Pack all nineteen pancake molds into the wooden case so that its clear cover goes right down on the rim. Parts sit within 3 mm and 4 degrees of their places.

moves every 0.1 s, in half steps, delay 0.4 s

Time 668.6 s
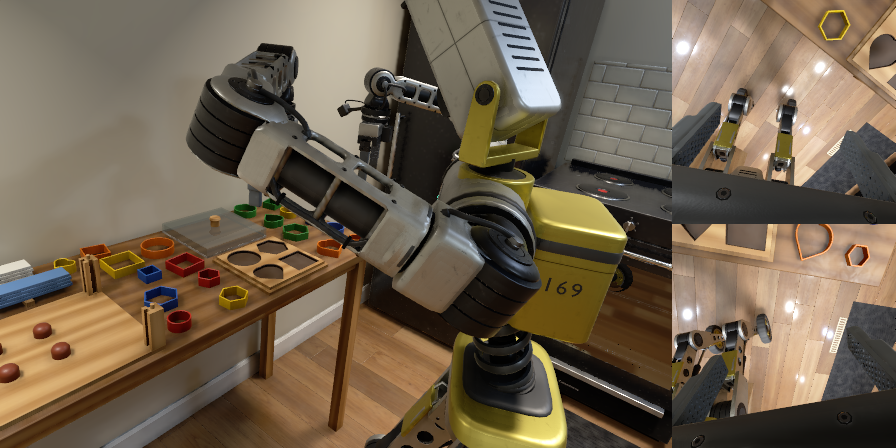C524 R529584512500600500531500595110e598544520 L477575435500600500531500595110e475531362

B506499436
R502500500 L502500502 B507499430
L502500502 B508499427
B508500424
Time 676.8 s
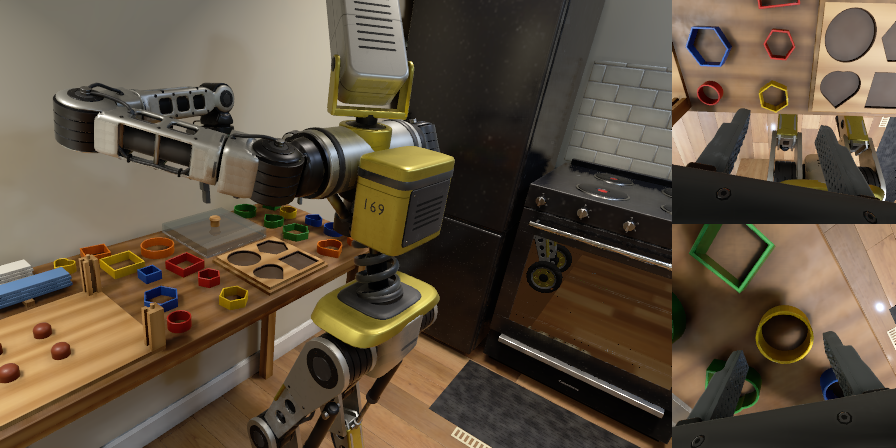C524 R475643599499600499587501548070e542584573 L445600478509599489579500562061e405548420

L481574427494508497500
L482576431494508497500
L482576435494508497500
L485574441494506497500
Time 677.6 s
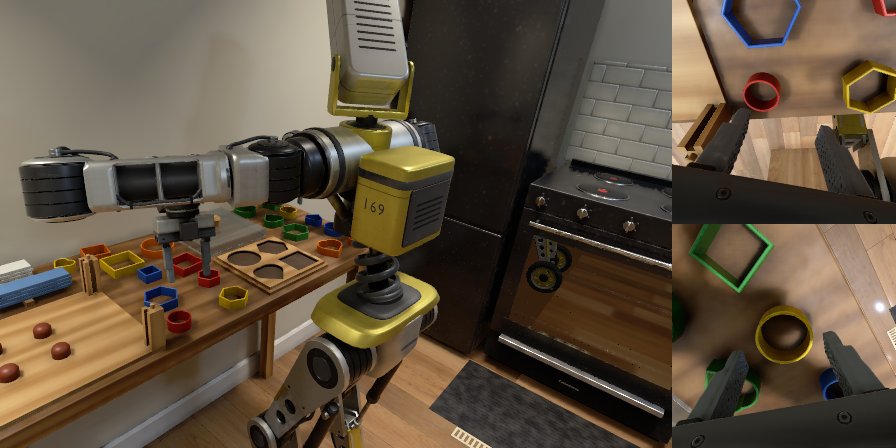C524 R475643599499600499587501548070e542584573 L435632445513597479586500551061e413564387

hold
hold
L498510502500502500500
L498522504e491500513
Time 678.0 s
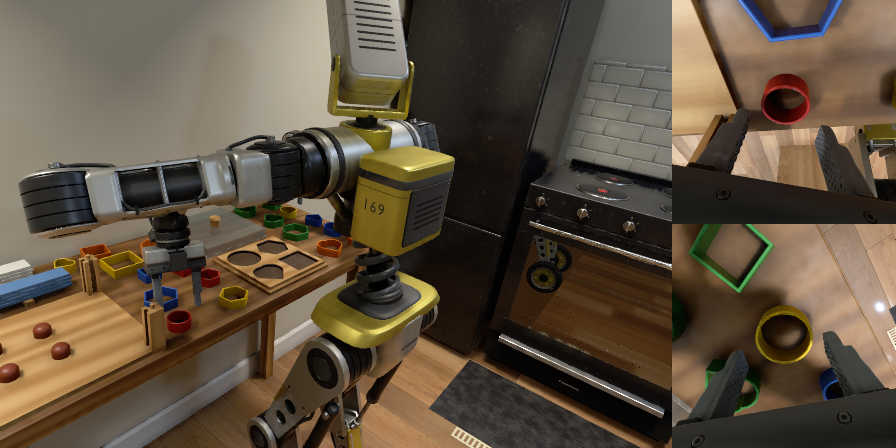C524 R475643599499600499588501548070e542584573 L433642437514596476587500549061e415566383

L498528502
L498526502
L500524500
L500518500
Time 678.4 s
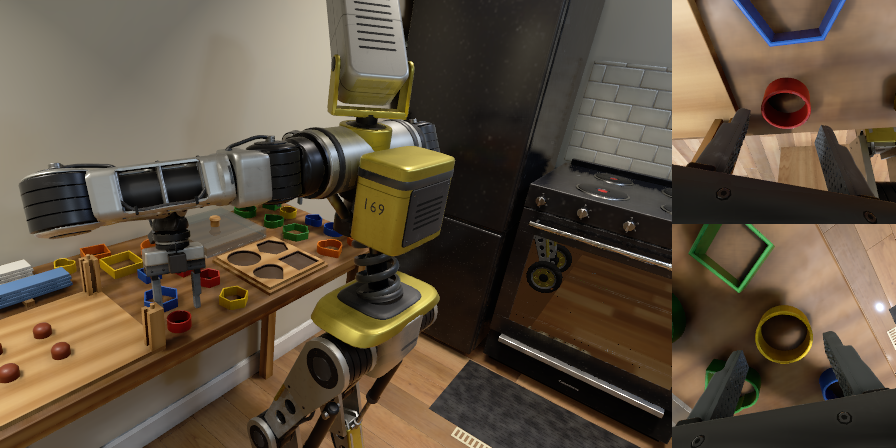C524 R475643599499600499588501548070e542584573 L433644437514596476588500548061e415566383

hold
hold
L500500500502500500482
hold
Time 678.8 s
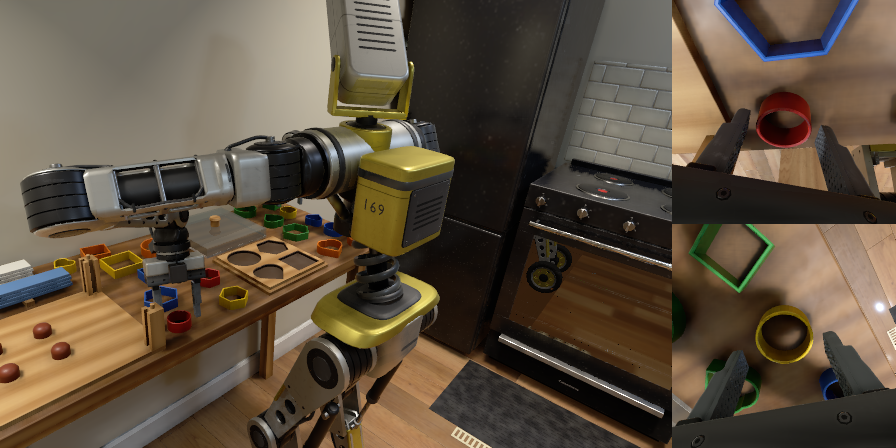C524 R475643599499600499587501548070e542585573 L433650438513596476588500548061e414567386

hold
hold
hold
hold
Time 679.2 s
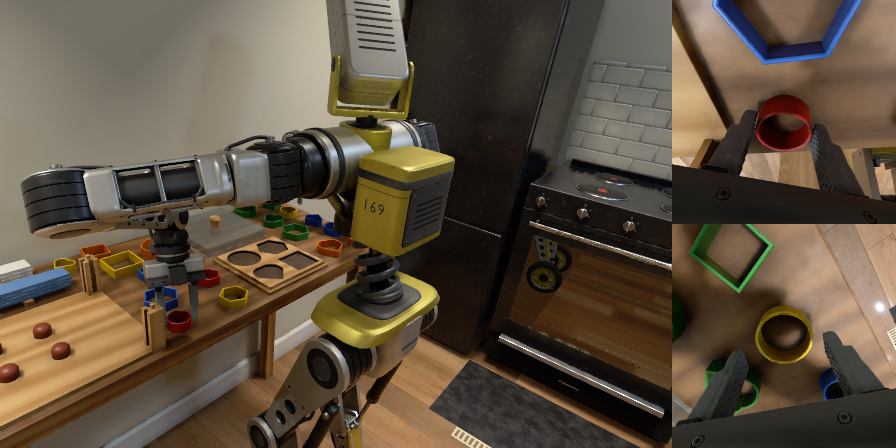C524 R475643599499600499587501548070e542585573 L433650437513596476588500548047e414567386

L500480500
L500460502
L505450516500496500500
L511452535498492500500
L517460561498486500500
L521470582500480500500
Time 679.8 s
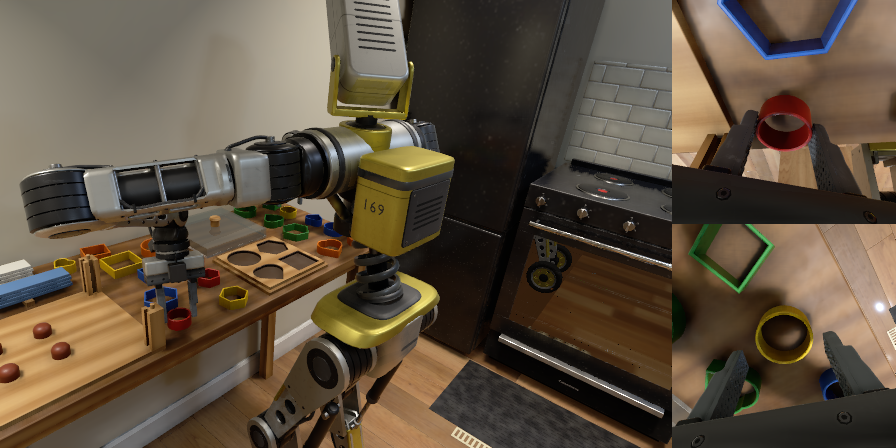C524 R475643599499600499588501548070e542585573 L433647438513596476588500548047e414567385

L524480592500476500500e464498592
L527488596502474500500e470496595
L527494598502474500500
L527496598500476500500
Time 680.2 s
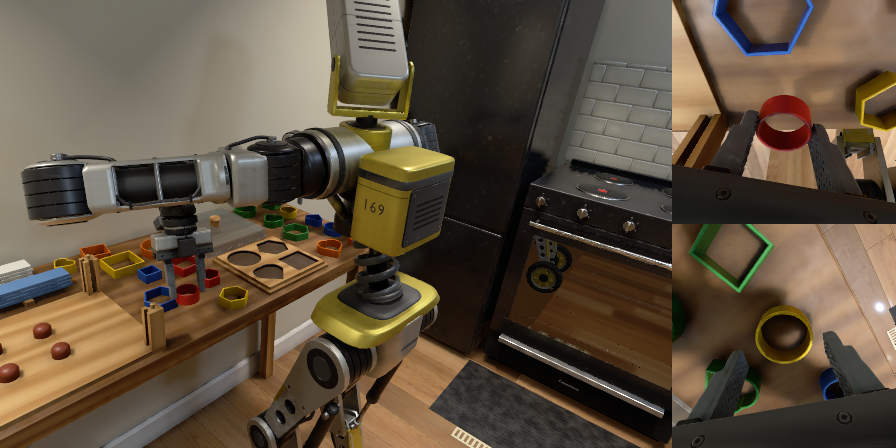C524 R475643599499600499588501548070e542585573 L436638447515596477583500555047e411565390

L529500596500476500500
L529504596502474500500
L527506598502474500500
L527508596502476500500e514510587
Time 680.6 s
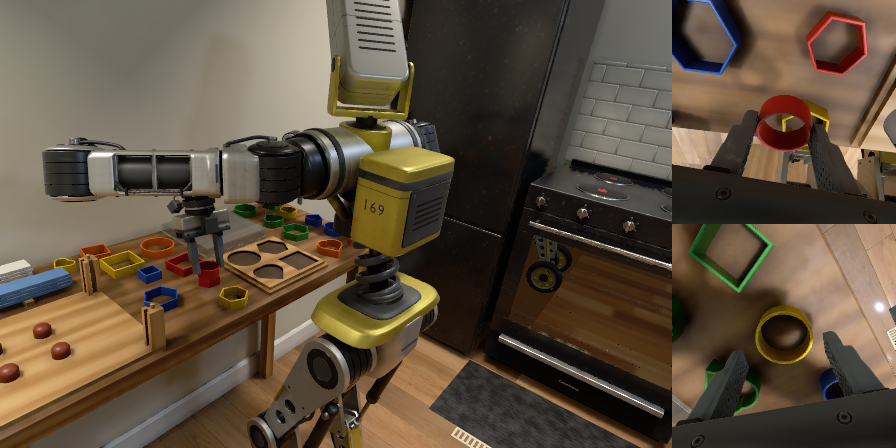C524 R475643599499600499587501548070e542585573 L442635469519596480571501570047e405565412

L524512592502478500500e517508579
L522514586502478500500e520512570
L518512571502482500500e519512555
L515512551502486500500
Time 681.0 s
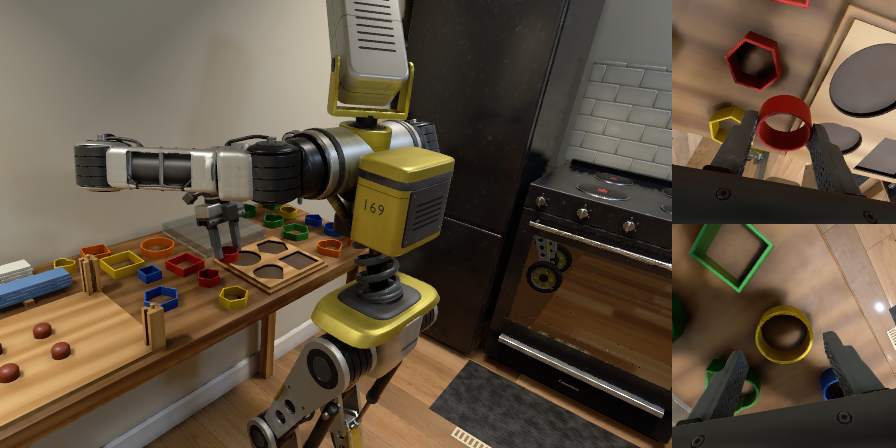C524 R475643599499600499588501548070e542585573 L449636490522596484556501583047e405568433

L508508525500492500500
L501502508
hold
hold
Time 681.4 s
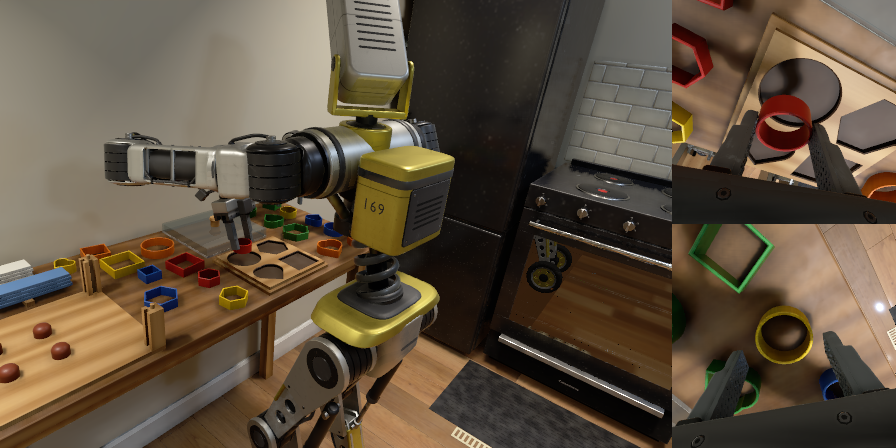C524 R475643599499600499587501548070e542584573 L454639508525596488543500590047e410571449

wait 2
R500510502502500498500 L500506498
R498520504 L500512498
R498528502 L498522498
R500528502 L498530500
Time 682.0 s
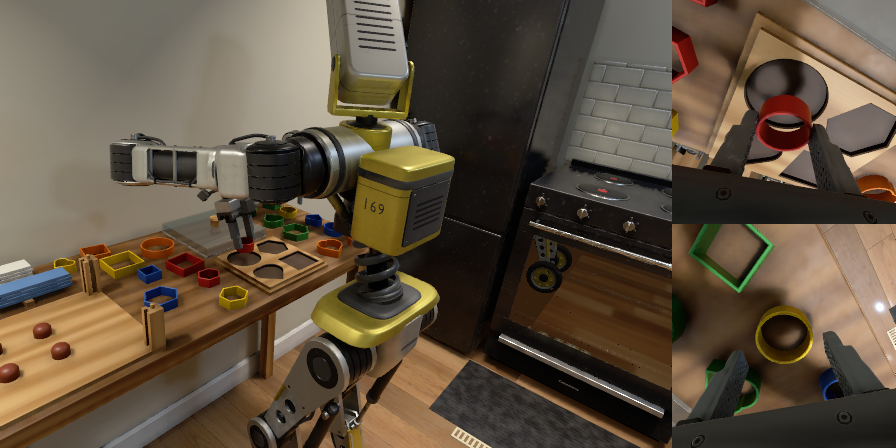C524 R475643599499600499587501548070e542584573 L454639510525596488541500591047e411572452

R500524500 L500532500
R500516500 L502526500
R500508500 L500516500
hold
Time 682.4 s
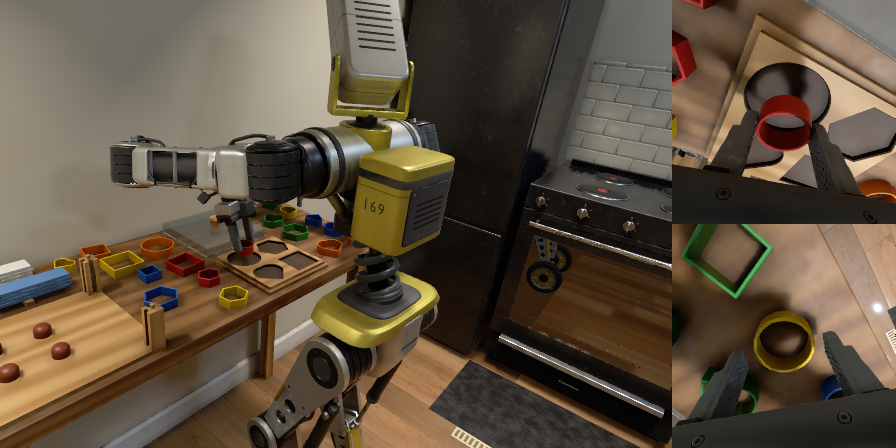C524 R475647600500600500588500548070e541586573 L454642509525596488541500591047e411573451

hold
R500500500500500500482 L502500500500500500510
L500500500500500500509
L500500500
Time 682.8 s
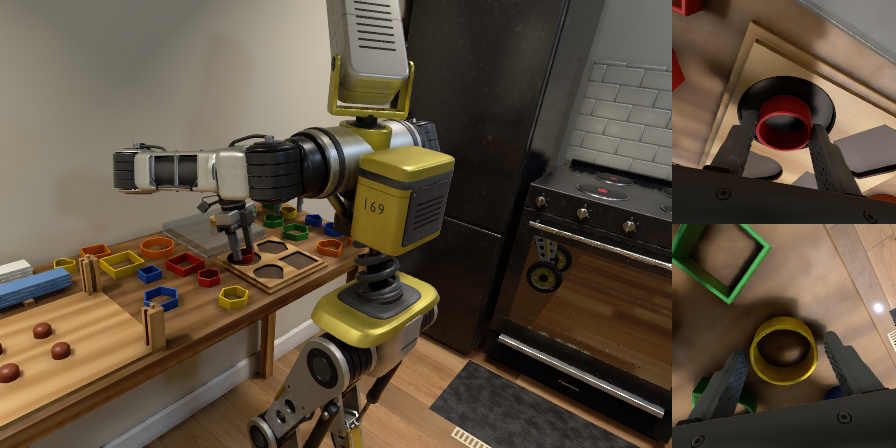C524 R475651600500600500588500548070e541587572 L454647509525596488541500591047e412576452

hold
hold
hold
R500482500 L500480500
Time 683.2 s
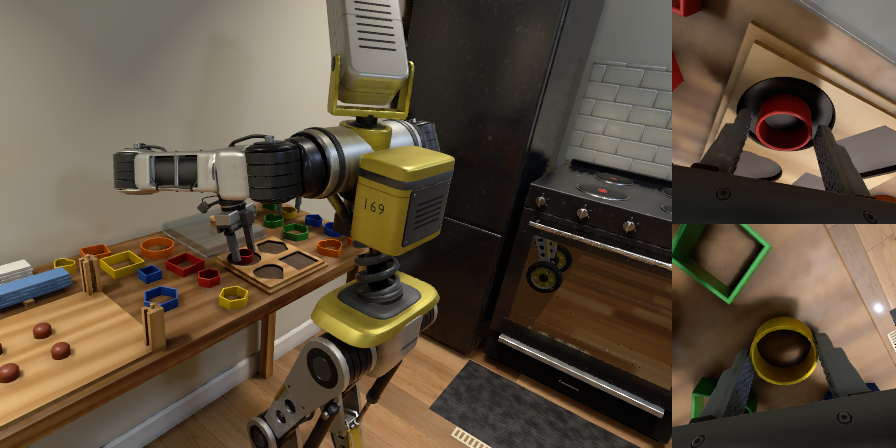C524 R475651600500600500587500548056e541587572 L454648509525596488541500591057e412576452

R500464498 L496460498
R497454486 L475456492502502502500
R491454469 L452464484502506504500
R487460445 L426474479503512506500e483470463
R483470425500498500500 L407482474505516508500
R480480413500496500500 L399490471505518510500
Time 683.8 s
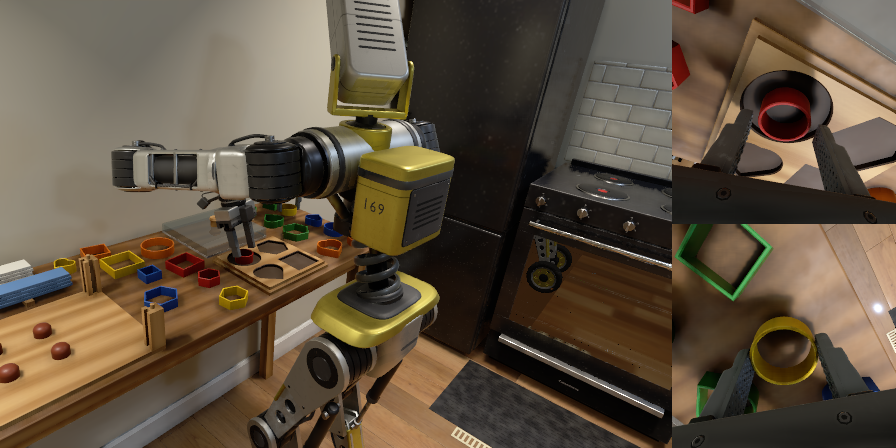C524 R475647600500600500587500548056e541586573 L454643509525596488541500591056e411574451

R478486406498496500500 L397496471505518510500
R477490404498496500500 L397498471505518510500
R480494405 L397500471505518510500
R480496405498496500500 L397502471507520509500e494492460
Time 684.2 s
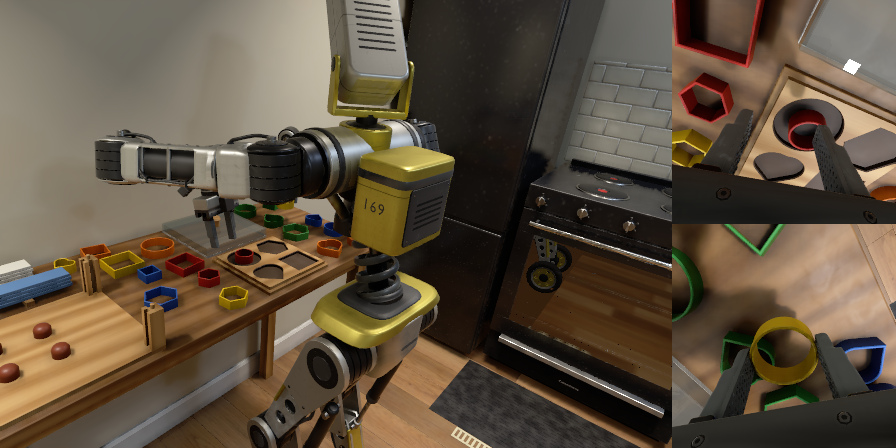C524 R472638589500600501587500549056e543584574 L438637505520597490549499587056e407568443

R480498405 L397504471507520509500e497490462
R478502406500496500500 L397506471507518511500e497494468
R478504406500496500500 L397508471507518509500e498500474
R480504405498496498500 L397508471507518509500e500506476
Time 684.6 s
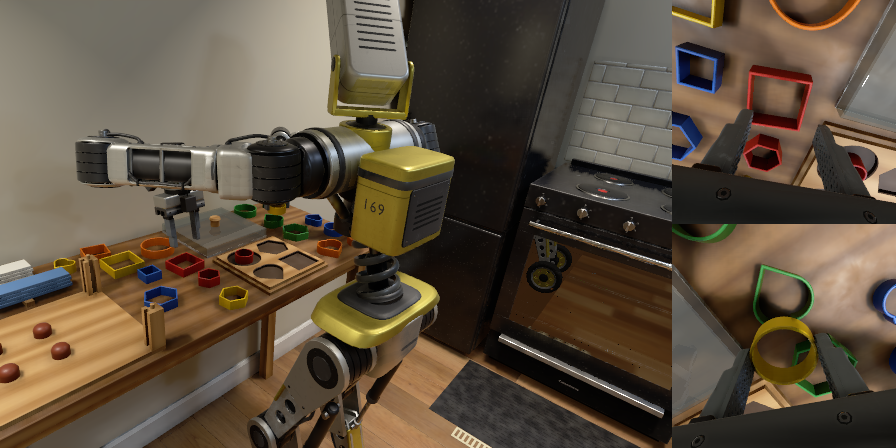C524 R467636568500600501586500551056e539586572 L415636499512599491560500580056e405567433

R478502406498496500500 L397506471509520509500e500506480
R479506403500496500500 L399510469509520507500e501504488
R480508405500496500500 L399512471509518507500
R480510411 L401512475509518507500
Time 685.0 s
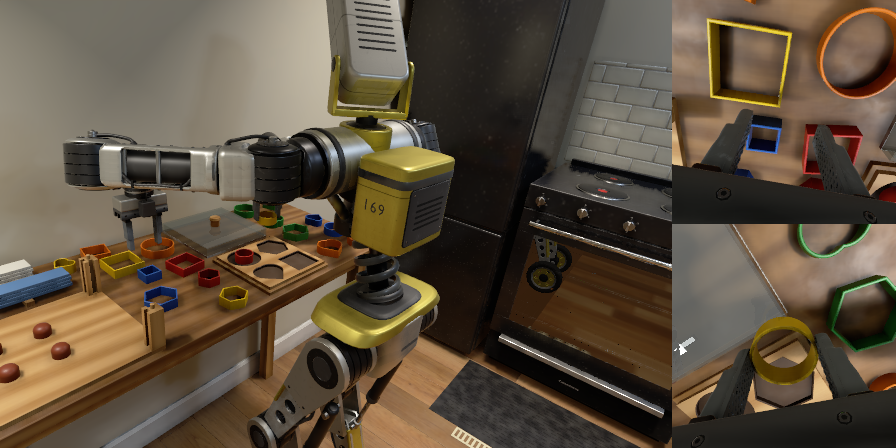C524 R462636547500600500584500554056e531589569 L392638493504600496571500570056e404566426

R481512417498498500500 L407514474509518507500
R484512431498496500500 L424512481507514505500
R489510449 L444510485505510506500
R494506474 L471506495502506504500
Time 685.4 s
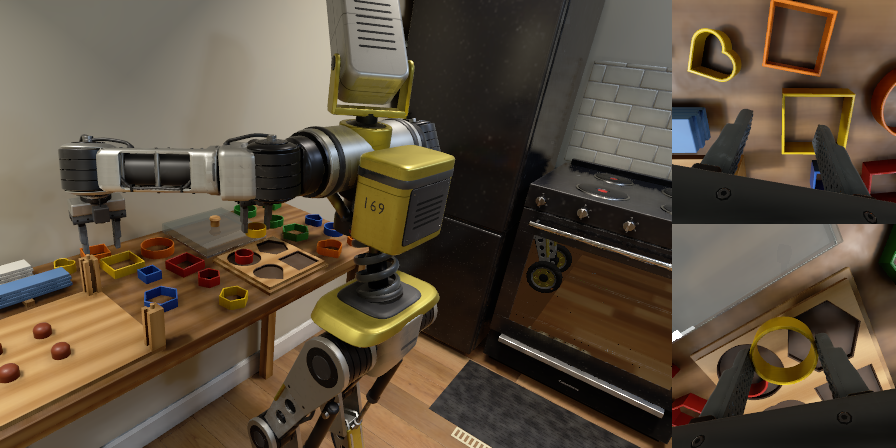C524 R457637526500600500583500556056e519592561 L370640486499600503580499559056e404567423

hold
hold
hold
R500504500502500500500 L500512502502498500500
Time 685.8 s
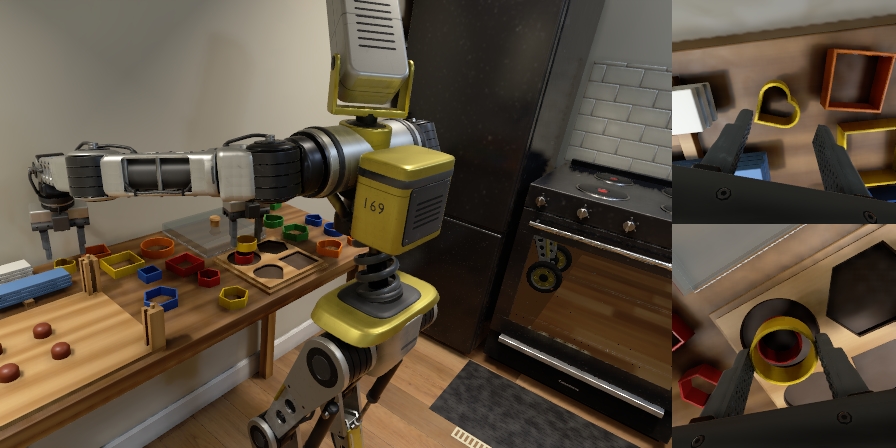C524 R454640510500600499581500558056e511594554 L353642482495600508586500550056e405571428

R500510502504500500500 L503526506502496500500
R500522502e504514496 L503532506
R500530500 L500528502
R502532500 L500522500
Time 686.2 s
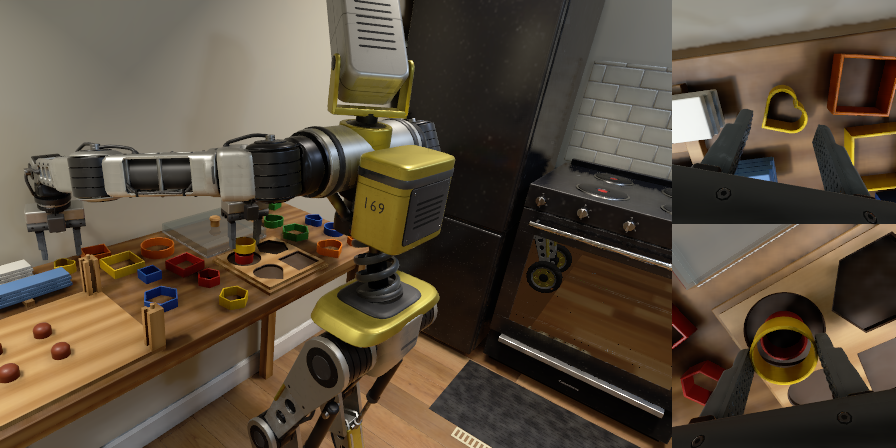C524 R453640510500600499582500558056e510594553 L352643482495600508587500550056e405571428

R502528500 L500516500
R500516500 L500508500
R500506500
R500500500
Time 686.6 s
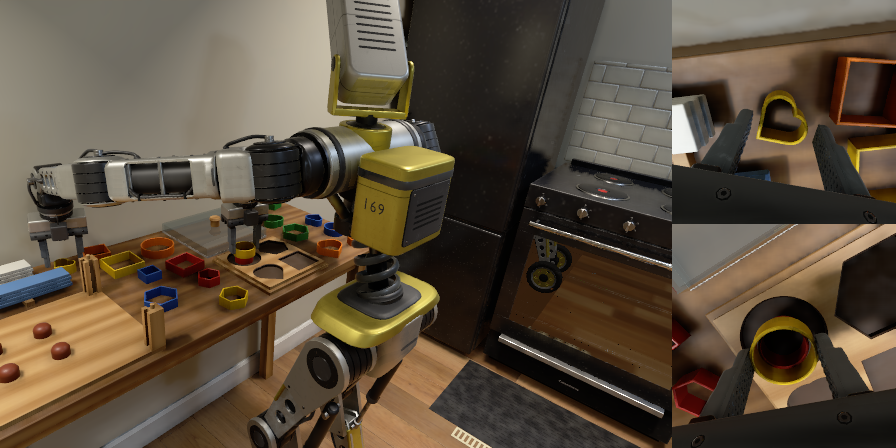C524 R453644510500600501582499558056e511597552 L352649482495599509586500551056e406575430

R500500500500500500510 L500502500500500500483
R500500500500500500509
R500500500
hold
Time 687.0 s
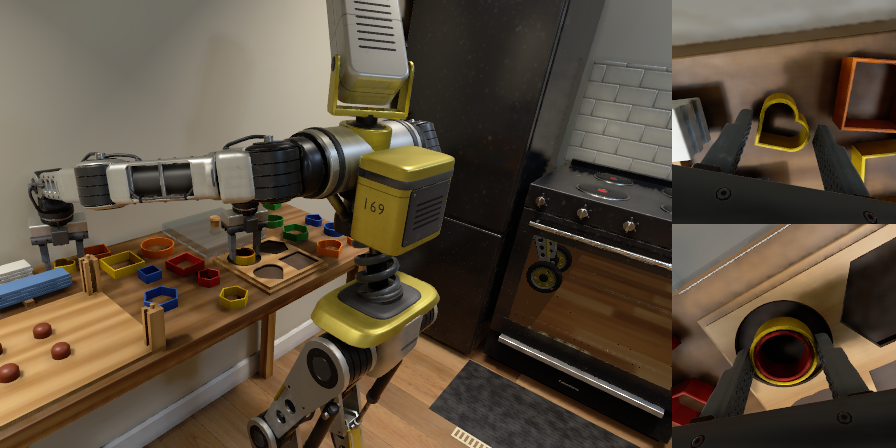C524 R453648510500600501582499558056e511598552 L352651482495599509586500551056e406576431

hold
hold
R500482500 L502480500
R502466502 L504460500e494472480
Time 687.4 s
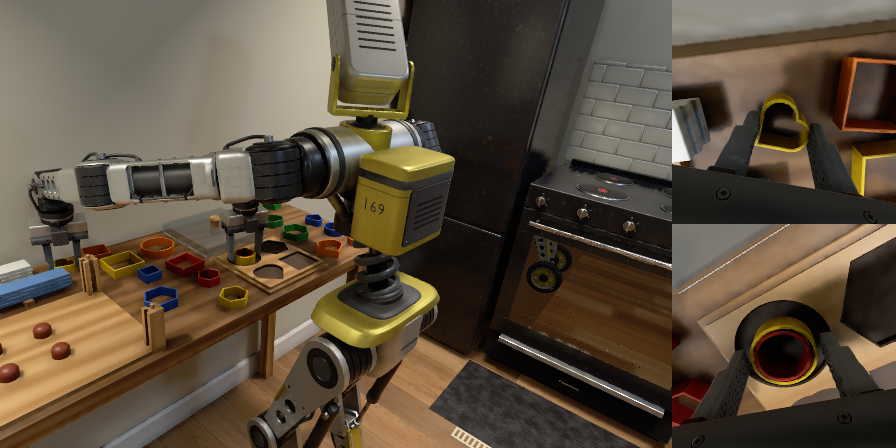C524 R453648510500600501582499558065e511598552 L352651482495599509586500551044e406576431

R511460507 L522450502500496500500
R521464512 L547452506500490500500
R538472523498502500500e527478536 L575462509500482500500
R555480533498504498500e544474548 L595472512500474500500
R566488540498506498500 L608480514500470498500
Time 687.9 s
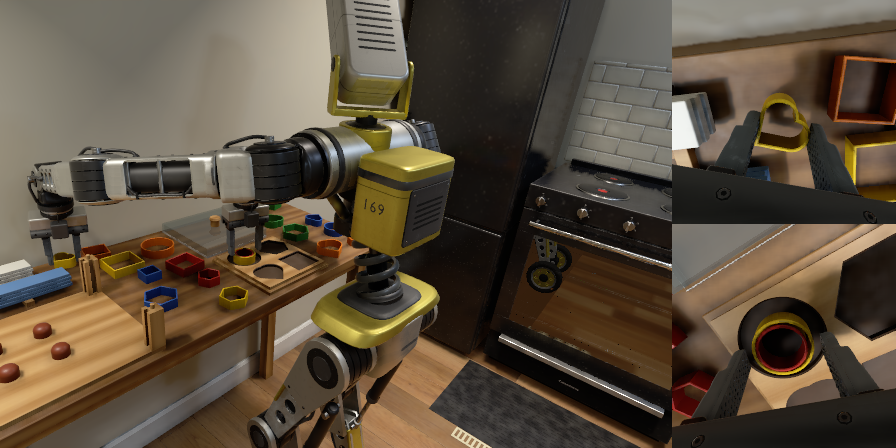C524 R454643510500600501582499558065e511597553 L353645482495599509586500552044e405573429

R570492542498506498489 L610486514500470498500
R572496542498506498500 L612492512500470498500
R572498542498506496500 L612494514500470498500e500490496
R572500544498506496500 L610496514500470498500
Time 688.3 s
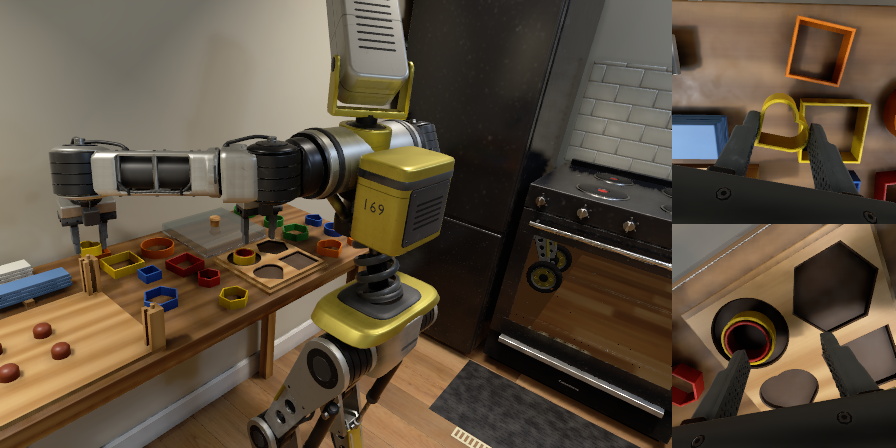C524 R464637516500600500583500556065e517592560 L370637484492599508576500564044e404567417

R572502544498504498500 L610498514500470498500
R572504544496504498500 L612500514500470498500
R572506544496506498500 L612500514500470500500
R572506544498506498500 L610502514500468500500
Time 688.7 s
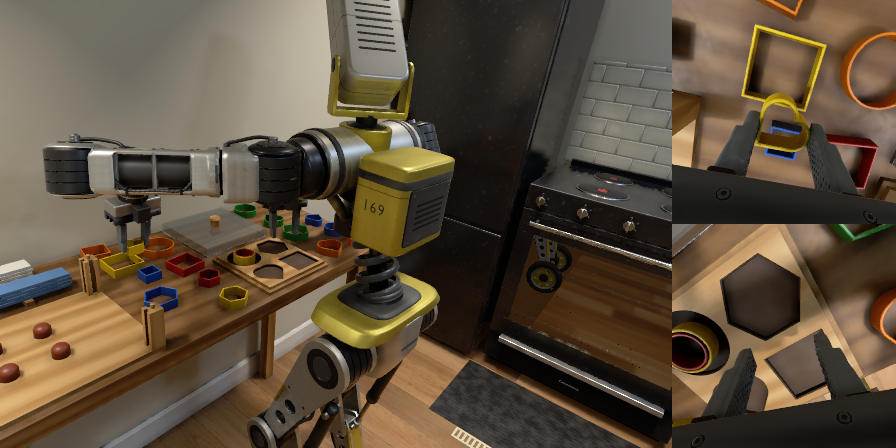C524 R480637525502600498585500552054e534591569 L395636487491599506560500580044e405564413

R572506542498506498500 L610504512502468498500
R570506542498506498500 L610506512502470498500e504512564
R572508542498506498500 L610506512500470498500e509514578
R572512544498504498500 L610506514500470500500e514518585
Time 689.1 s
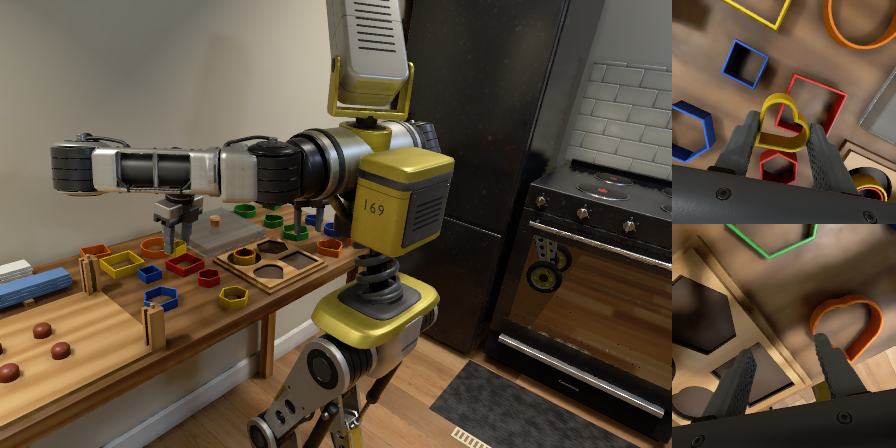C524 R496638535502600495587501549054e554588573 L419635490490599504540500591044e404565418

R570512542498504498500 L610508514500470500500
R566512540498506498500 L608510512500470498500
R559512535498506498500 L599510511500470498500
R547510528498504498500 L583510509500476500500
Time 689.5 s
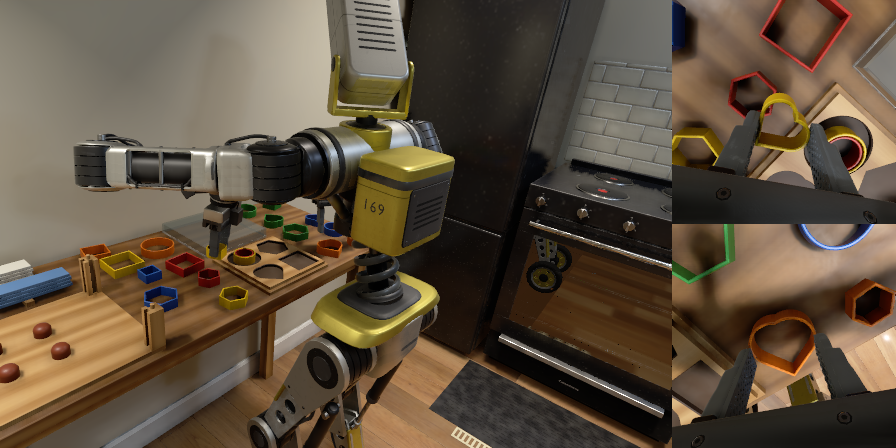C524 R512639544503600493589501545054e576581572 L444637492490599502519500598044e405568432

R534508523 L561510509500482500500
R519506512 L533506505
L510502501
hold
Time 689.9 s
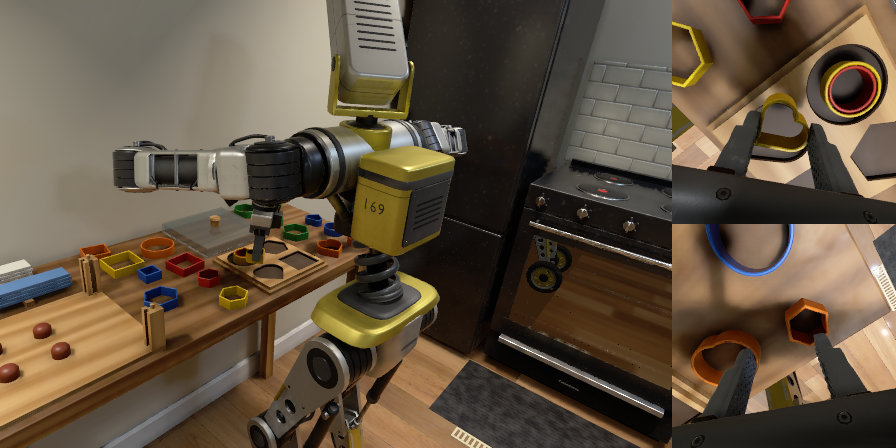C524 R526642552503600491591500541054e592571567 L466639494490599499497500600044e412575452

hold
R502510504500504500500 L500506500500498500500
R505522506500508500500 L500512498
R502528504 L500522498
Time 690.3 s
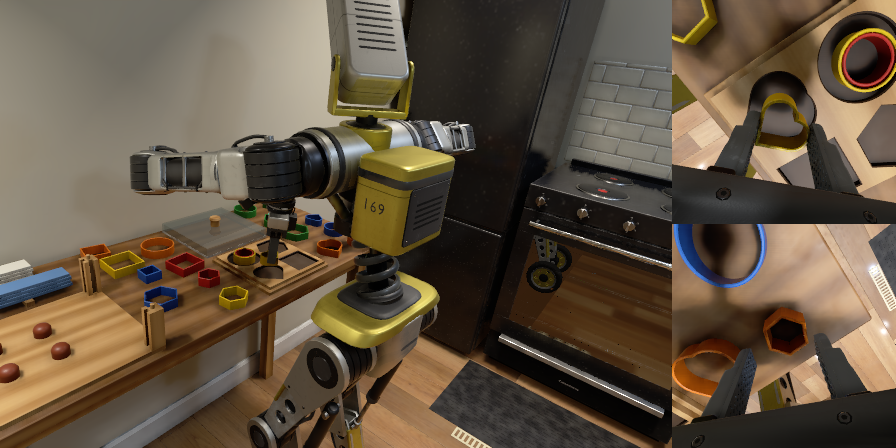C524 R529643554504600491591500541054e597568564 L473640495490599499491500600044e416579459

R500528502 L498530500e500508498
R500522500 L498532500
R500516500 L500528500
R500510500 L500516500
